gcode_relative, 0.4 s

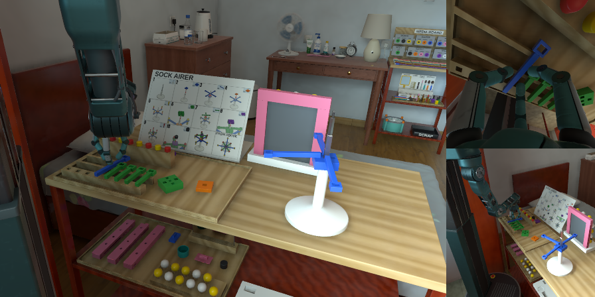R 144 428 843, 0 0 -100, 66 -75 1, 30, tips 0 -24 152, 21 12 152, -20 12 152. Base. Camera 0 -605 1340, 43 80 -42, 89 -46 3

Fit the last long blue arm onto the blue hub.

G91 G1 X-1.4 Y1.6 Z-1.3 A0.1 B0.0 C0.2 S30.5
